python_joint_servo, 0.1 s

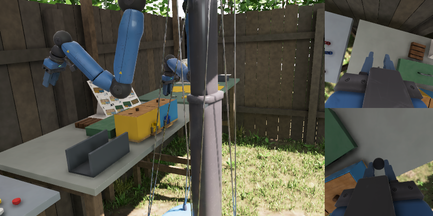R joints 24 -7 116 4 -98 -19, 408 -343 157, 21 -2 -98, -7 -100 0, 31. L joints 35 7 133 10 -109 -12, 451 433 343, 51 16 -85, 31 -95 0, 32. Torso joints 825. Base. Camera -750 987 505, 65 -72 -25, -75 -66 -6
right.servo_j([0.417, -0.115, 2.028, 0.072, -1.709, -0.325])
right.gripper.move(0.031)
left.servo_j([0.612, 0.126, 2.315, 0.168, -1.897, -0.202])
left.gripper.move(0.032)
torso.move(0.825)
base.move(0.000, 0.000, 0.000)

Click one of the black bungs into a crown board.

right.servo_j([0.337, -0.210, 2.183, 0.080, -1.771, -0.352])
right.gripper.move(0.021)
left.servo_j([0.611, 0.126, 2.315, 0.167, -1.897, -0.202])
